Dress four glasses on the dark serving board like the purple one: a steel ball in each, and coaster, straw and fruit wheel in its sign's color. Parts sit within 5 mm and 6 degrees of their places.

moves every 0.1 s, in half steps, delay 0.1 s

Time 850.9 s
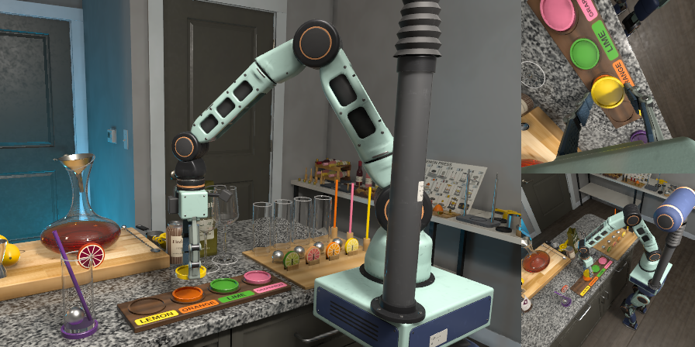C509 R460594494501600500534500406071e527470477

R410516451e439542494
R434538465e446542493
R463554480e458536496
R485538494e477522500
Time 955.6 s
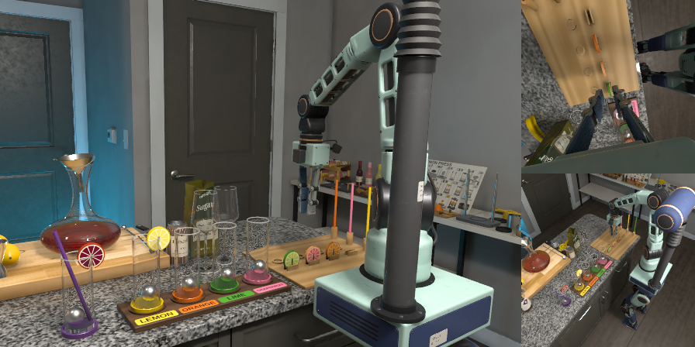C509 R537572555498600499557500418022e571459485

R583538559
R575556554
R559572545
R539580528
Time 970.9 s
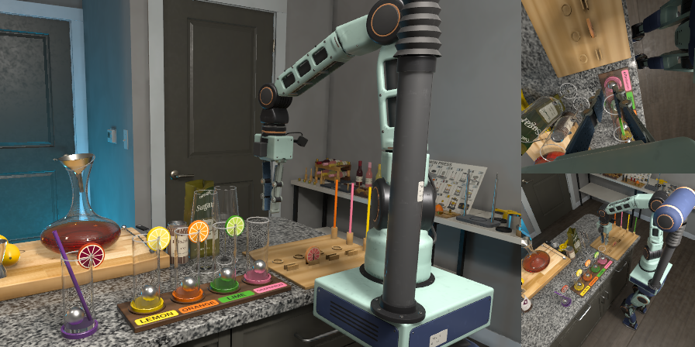C509 R511566535499600499557500418022e568458478

R575526558
R577532558
R572540555501500498500e524508545
R569550553
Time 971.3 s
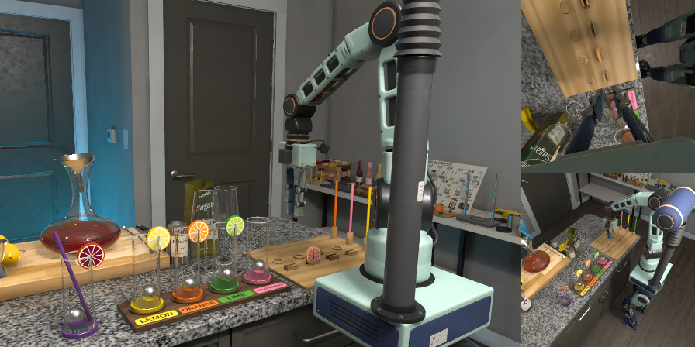C509 R527572548499600499557500418022e570459484

R558564547
R546574537
R526574523
R514568511
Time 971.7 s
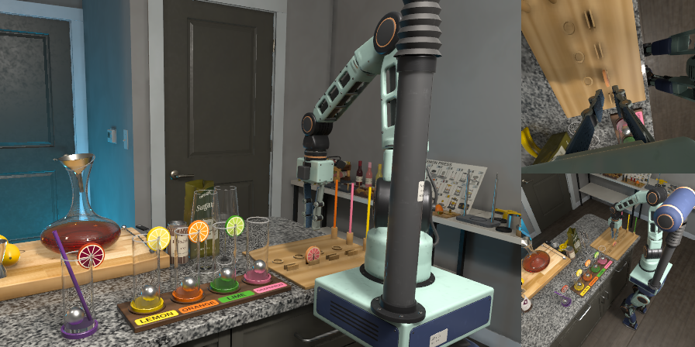C509 R540585558499600499557500418022e576462497

R503540502
R500512500
hold
hold
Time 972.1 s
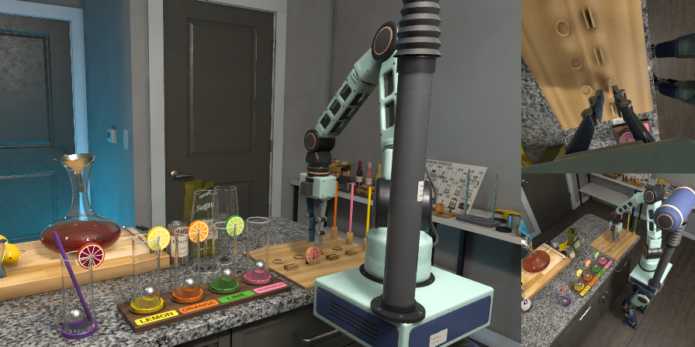C509 R542595559499600499557500418022e577465504

R497520501
R496538500
R496540500
R498528499
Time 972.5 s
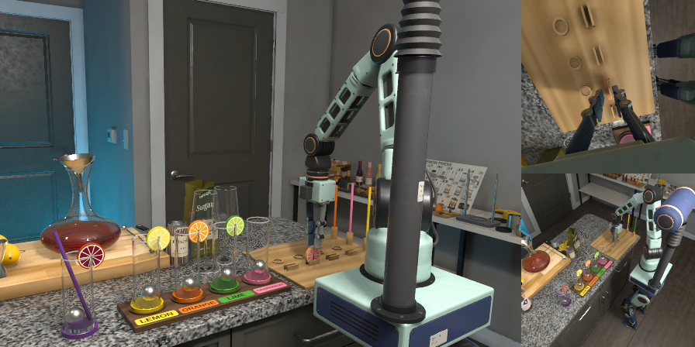C509 R541599559499600500557500418022e576467507

R500514500
hold
hold
hold
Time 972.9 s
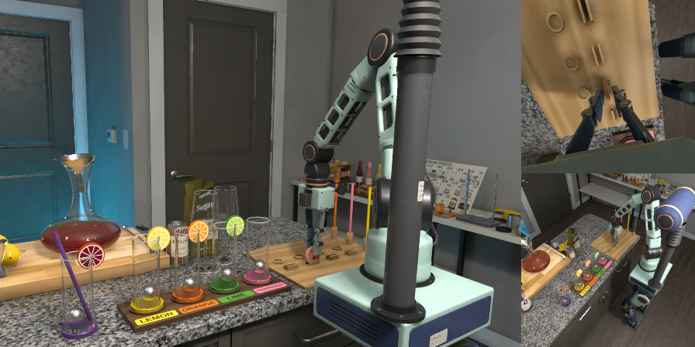C509 R541603559499600500557500418022e576468510

R500500500500500500486
hold
hold
hold
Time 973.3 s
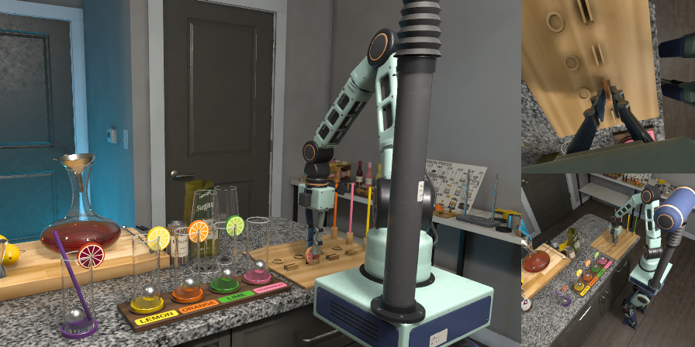C509 R541603559499600500557500418010e576468510

hold
R500500500500500500497
hold
hold
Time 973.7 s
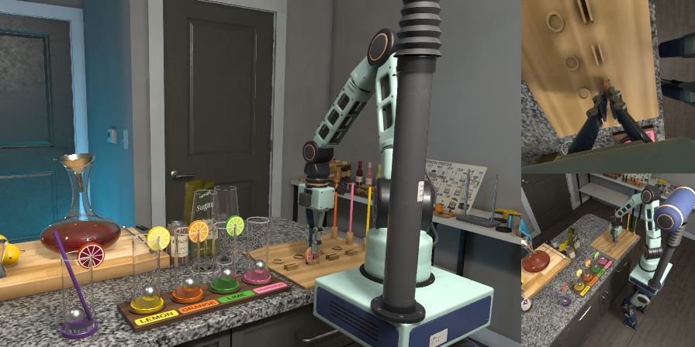C509 R541603559499600500557500418006e576468510

hold
hold
R498466496
R492434490
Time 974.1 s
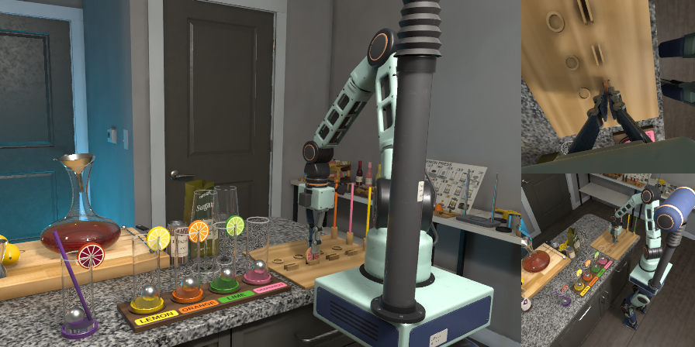C509 R541602559499600499557500418005e576468510

R475422476
R457424463
R447428457
R443430452
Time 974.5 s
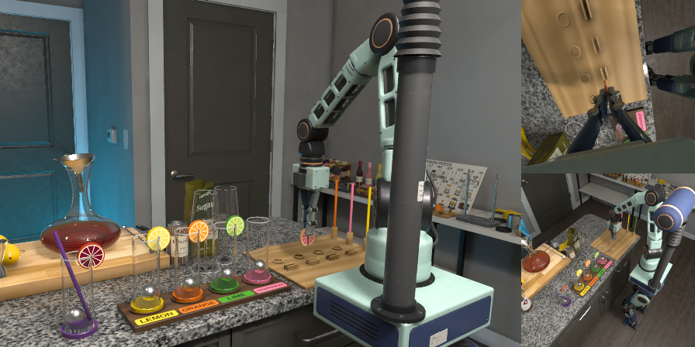C509 R534585553499600500557501418005e574462496

R444432450
R445434451
R443430452
R443432452
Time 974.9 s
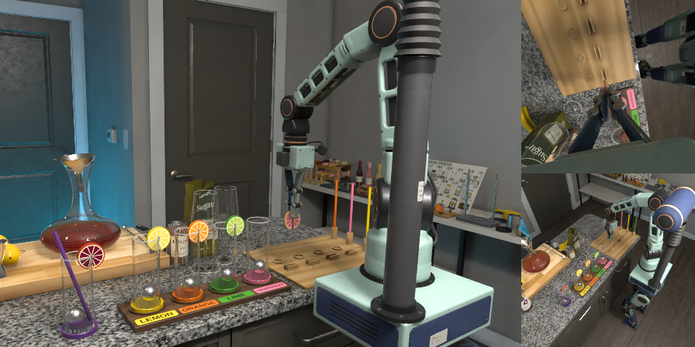C509 R522570543500600500557501418004e569458481

R441432451
R445442451
R454474461
R467506473
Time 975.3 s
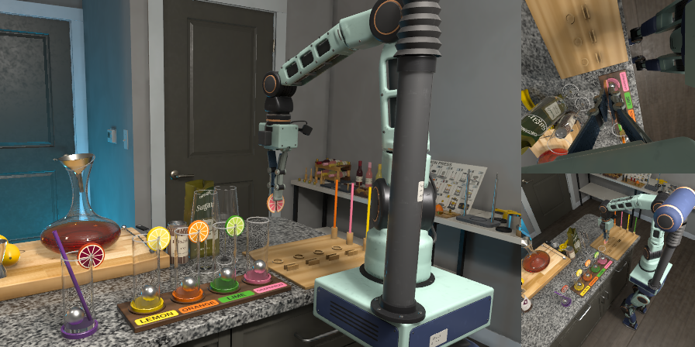C509 R510557532500600500557501418004e567458471

R484514488
R495506497
R500502500
hold
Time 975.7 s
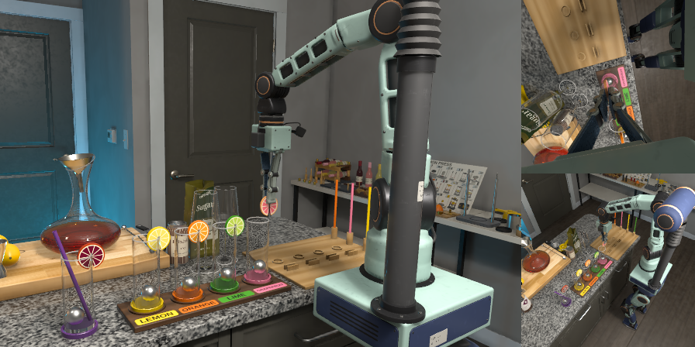C509 R507559529500600500557500418004e567458472

hold
hold
R496522502
R495544504
R495546504
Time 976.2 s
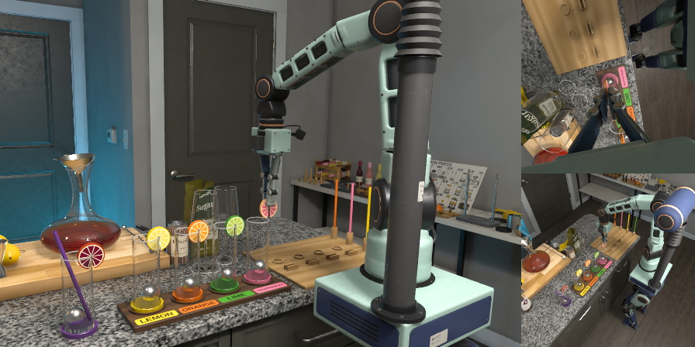C509 R507562530500600500557500418004e567458474

R499534502
R498522499
R500514500
R500506500
